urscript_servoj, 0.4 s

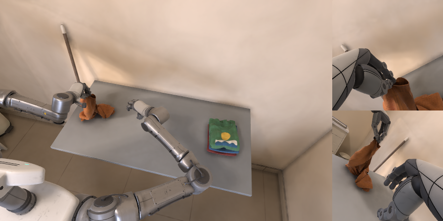R joints 49 64 -43 117 87 -35 -6, 649 -132 167, 23 42 -88, 41 78 48, 53, tips 13 16 134, 25 85 135, 7 86 135, -11 86 131. L joints 92 60 -87 132 35 -89 107, 650 135 251, 39 6 -92, -91 -14 -40, 0, tips 20 -55 130, 27 -59 136, 7 -59 136, -11 -52 132. Torso joints 694. Base. Camera -5 -466 1104, 60 13 -79, 23 -97 1
servoj([0.8637, 1.1086, -0.7467, 2.0455, 1.5119, -0.6096, -0.1098]) # right
rq_move(124) # right
set_thumb([0.013, 0.016, 0.134]) # right
set_index([0.025, 0.085, 0.135]) # right
set_middle([0.007, 0.086, 0.135]) # right
set_ring([-0.011, 0.086, 0.131]) # right
servoj([1.6118, 1.0520, -1.5266, 2.3010, 0.6033, -1.5538, 1.8716]) # left
rq_move(255) # left
set_thumb([0.020, -0.055, 0.130]) # left
set_index([0.027, -0.059, 0.136]) # left
set_middle([0.007, -0.059, 0.136]) # left
set_ring([-0.011, -0.052, 0.132]) # left
set_torso([0.694])
set_base([0.000, 0.000, 0.0000])

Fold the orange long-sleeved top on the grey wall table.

servoj([0.8296, 1.1641, -0.7020, 2.1019, 1.4890, -0.5686, -0.0517]) # right
rq_move(123) # right
set_thumb([0.012, 0.016, 0.134]) # right
set_ring([-0.011, 0.086, 0.132]) # right
servoj([1.6386, 1.1038, -1.4979, 2.3379, 0.4925, -1.4841, 1.8163]) # left
set_thumb([0.022, -0.077, 0.117]) # left
set_index([0.021, -0.039, 0.126]) # left
set_middle([0.006, -0.047, 0.130]) # left
set_ring([-0.011, -0.053, 0.132]) # left
set_base([0.000, 0.000, 0.0004])
